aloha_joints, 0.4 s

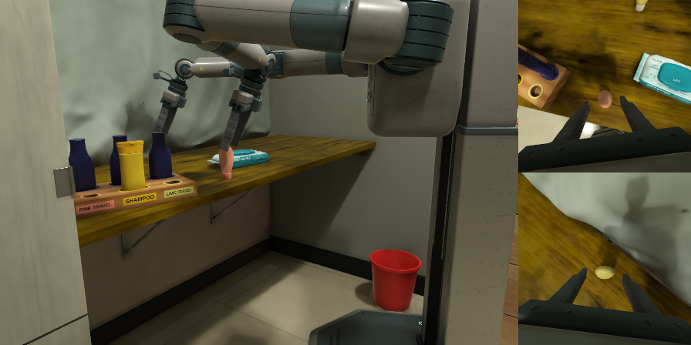R joints 90 37 -92 62 -98 65 20, 862 -348 860, 41 5 -91, 11 -99 0, 84. L joints 99 2 -101 112 -108 83 -74, 522 -112 857, 37 -4 -93, -11 -99 0, 72. Torso joints 598. Base. Camera 205 998 1025, 20 -96 -22, -98 -20 -1
[1.726, 0.034, -1.762, 1.954, -1.877, 1.442, -1.283, 0.57, 1.564, 0.643, -1.598, 1.075, -1.704, 1.136, 0.353, 0.65, 0.598, 0.000, 0.000, 0.000]

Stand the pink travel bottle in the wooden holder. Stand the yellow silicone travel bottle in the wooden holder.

[1.670, 0.024, -1.812, 1.903, -1.939, 1.411, -1.285, 0.57, 1.507, 0.588, -1.595, 0.965, -1.706, 1.078, 0.301, 0.65, 0.598, 0.000, 0.000, 0.000]
